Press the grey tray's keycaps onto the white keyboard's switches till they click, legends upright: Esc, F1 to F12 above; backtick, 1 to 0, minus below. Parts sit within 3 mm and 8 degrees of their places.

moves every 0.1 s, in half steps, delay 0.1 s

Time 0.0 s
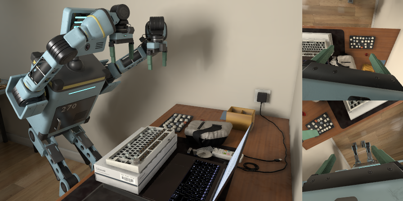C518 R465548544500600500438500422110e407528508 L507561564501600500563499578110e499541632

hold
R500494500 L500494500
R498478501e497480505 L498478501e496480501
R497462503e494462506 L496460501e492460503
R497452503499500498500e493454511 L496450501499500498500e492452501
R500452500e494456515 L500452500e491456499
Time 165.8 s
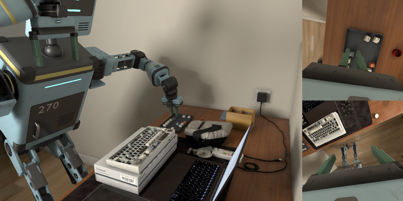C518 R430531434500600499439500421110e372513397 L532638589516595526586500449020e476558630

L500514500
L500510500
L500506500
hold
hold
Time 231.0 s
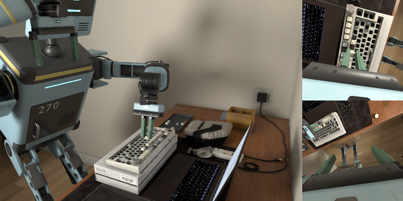C518 R430531434500600499439500421110e372513397 L491610462490595470412505548016e509564556

L493514485
L497510492
L499506498
L500504500
hold
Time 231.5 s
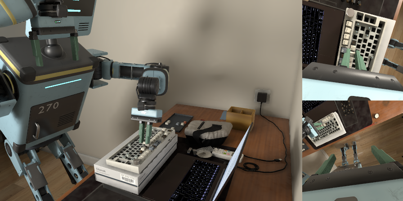C518 R430531434500600499439500421110e372513397 L490614458490595470412505547016e508565551

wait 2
L500508500497500499500
L500516500
L500516500
L501512497
L499510498
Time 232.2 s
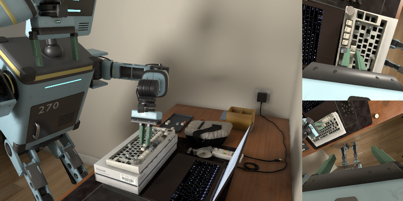C518 R430531434500600499439500421110e372513397 L490616458490595469412506547016e508567552

L500508500500498500503
hold
L500502500500500500500
hold
hold
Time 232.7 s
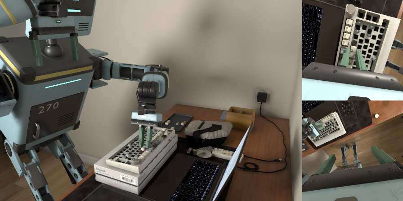C518 R430531434500600499439500421110e372513397 L490618458491595469412506546019e508568551

hold
L500498500
L501490502
L501482502
L501486502
hold
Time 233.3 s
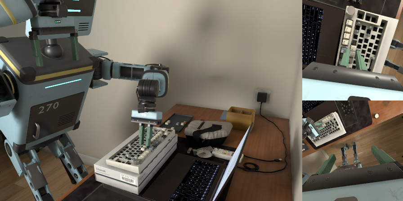C518 R430531434500600499439500421110e372513397 L490615459491595469412506546019e508567552

hold
L500500500500500500481
hold
hold
hold
L500502500
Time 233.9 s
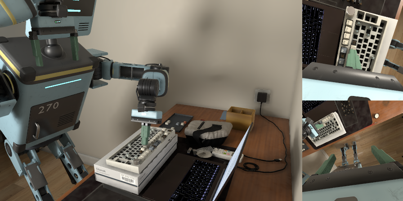C518 R430531434500600499439500421110e372513397 L490615459491595469412506546000e508567552

L500506500e500496500
L500512500
L501518497
L501522497
L501526497
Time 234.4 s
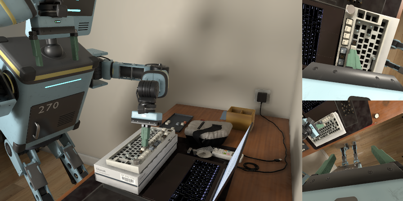C518 R430531434501600499439500421110e372513397 L490617458491595469412507546000e508567552

L501532497
hold
hold
hold
L499506496
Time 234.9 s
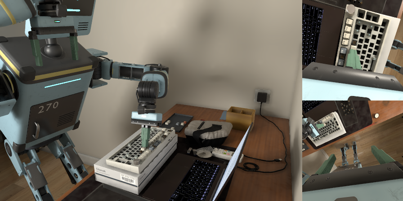C518 R429531435501600499439500421110e372513397 L490617458491594468412507546000e508567552

L499484498
L503472501
L504468513
L511472534500492500500
L524474553502480499519
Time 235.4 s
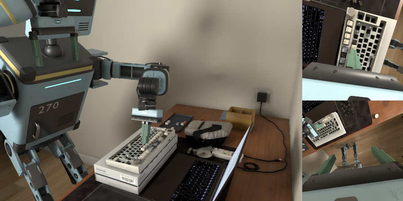C518 R430531434500600499439500421110e372513397 L490613459491595469412506546000e509565552

L535482579501472497500
L541488598501466497500e498484602
L544494607499464498500e490486609
L547500609499464498500
L547508609500464500500
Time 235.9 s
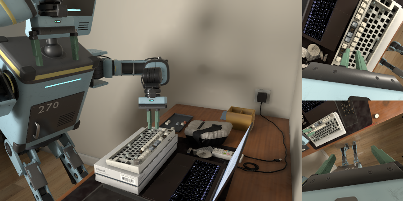C518 R430531434501600499439500421110e372513397 L500608481501595468403508521019e509561576

L547510609499462498500
L545512609497462499500
L544514607496464499500
L544518607495464497500
L545522609495464497500
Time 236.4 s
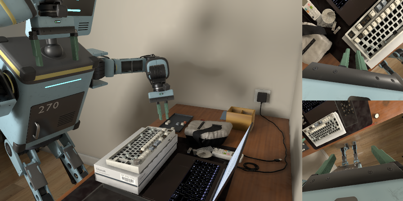C518 R430531434501600499439500421110e372513397 L513611511513594468401509486019e498562606

L544524607493464498500
L544528607493464498500
L544534606493464498500
L543538604491464499500e436486553
L543544602489466499500e441490545
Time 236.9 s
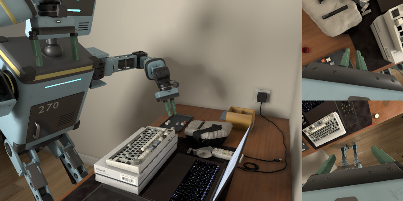C518 R430531434501600499439500421110e372513397 L525618540525592469412508453019e479558627

L539550597489466497500e448492534
L532552578489466497500
L520552554489470497500
L515540531491476497500
L508532516493482498500
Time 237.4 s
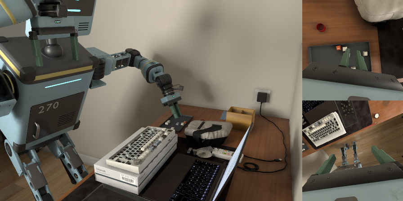C518 R430531434500600499439500421110e372513397 L535633564537587468433502426019e467556636

L503522508497488499500
L501514504500496500500
hold
L500502500
hold
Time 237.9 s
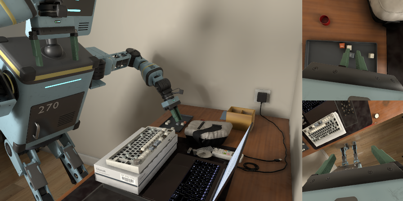C518 R430531434500600499439500421110e372513397 L536637565539586469438500422019e468556635

hold
hold
L499510498
L497518499
L497518499
L500514500
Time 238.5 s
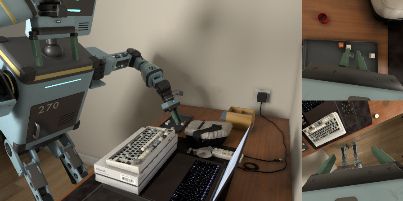C518 R430531434500600499439500421110e372513397 L535640565539586469438500422019e469557635

L500510500
L500506500
hold
hold
L501500502498500501497
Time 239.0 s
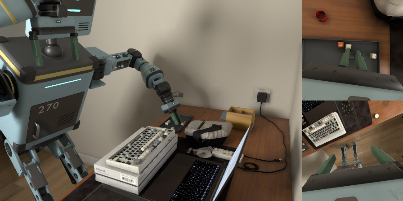C518 R430531434500600499439500421110e372513397 L535641565539586469438500422019e470557634

L501500502498500501496
hold
hold
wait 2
L499488496
L497472492502502499500
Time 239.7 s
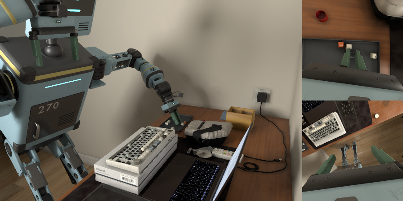C518 R430531434500600499439500421110e372513397 L535641565539586468438499422016e469557634

L492456477503510501500
L485446456505520503500
L478438427508530504500
L467436401508538504500
L463442388508540504500
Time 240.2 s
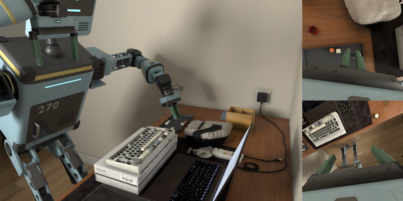C518 R430531434500600499439500421110e372513397 L530625550530589465422502437016e473557632

L461450384508540504500
L461456382505540503500
L460462381503542503500
L459466379501542502500e572508419
L459470379501540502500e570500407
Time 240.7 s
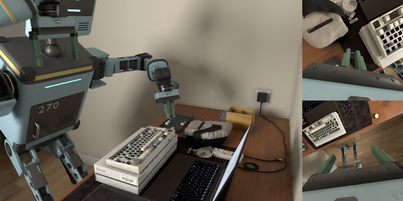C518 R430531434500600499439500421110e372513397 L520615521515591461405502468016e488561619

L460474381500540500500
L457480379498542501500
L457480379496540501500
L459484379494540500500e539500390
L459492377494540500500
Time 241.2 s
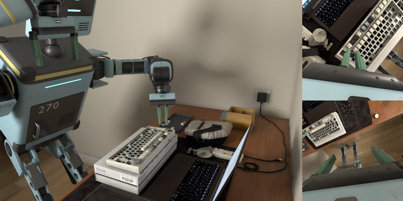C518 R430531434500600499439500421110e372513397 L508608488499591458400502506016e504562592

L459498383491540499500
L463506401489538499500
L472512423489536499500
L483516449491528499500
L489518468493520498500
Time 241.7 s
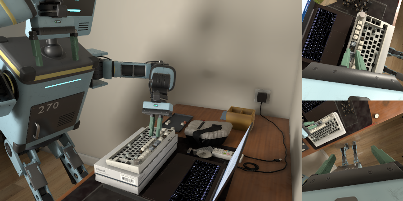C518 R430531434500600499439500421110e372513397 L498610461483587454409505542016e509566563

L494516483496512499500
L498512494
L500506500
L500504500
hold
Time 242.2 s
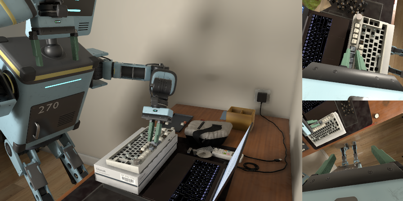C518 R430531434500600499439500421110e372513397 L497612458481586453412506547016e509568561

hold
hold
L500508500
L499516498
L499518498
L500514500
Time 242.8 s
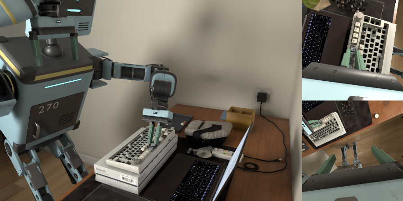C518 R430531434500600499439500421110e372513397 L497615458481586453412506547016e509569561

L500510500
L500506500502500499503
L500504500
hold
hold
hold
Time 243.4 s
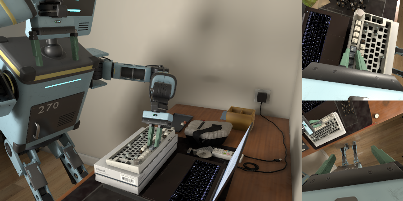C518 R430531434500600499439500421110e372513397 L497617458481587454412506547019e509570561

hold
L500498500
L499490503e501488504
L499482504
L501486502
L500494500
hold
